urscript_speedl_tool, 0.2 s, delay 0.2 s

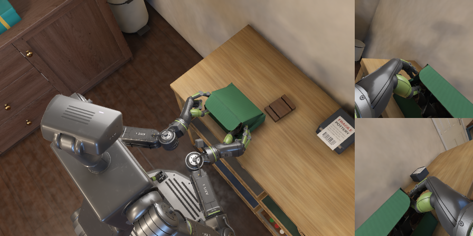R 55 1350 490, 46 23 86, 89 -14 -43, 1, tips 15 36 124, 24 54 126, 6 51 125, -10 43 56, -22 41 51. L -60 1360 607, 94 24 26, 23 15 -96, 32, tips 15 -24 125, 25 -73 126, 7 -69 126, -10 -41 59, -22 -40 54. Base. Camera 1450, -13 92 37, 99 14 0

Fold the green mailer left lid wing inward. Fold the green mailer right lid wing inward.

speedl(in_tool([0.000, 0.000, -0.002, 0.00, 0.00, 0.00]), a=5) # right
rq_move(255) # right
set_thumb([0.000, 0.000, 0.000]) # right
set_index([0.000, 0.000, 0.000]) # right
set_middle([0.000, 0.003, 0.005]) # right
set_ring([0.000, 0.000, 0.000]) # right
set_little([0.000, 0.000, 0.000]) # right
speedl(in_tool([0.023, -0.095, -0.074, -0.31, -0.10, 0.14]), a=5) # left
rq_move(158) # left
set_thumb([0.000, 0.000, 0.000]) # left
set_index([0.002, 0.011, 0.003]) # left
set_middle([0.000, 0.000, 0.000]) # left
set_ring([0.002, 0.004, 0.006]) # left
set_little([0.000, -0.001, 0.007]) # left
set_base([0.000, 0.000, 0.00])
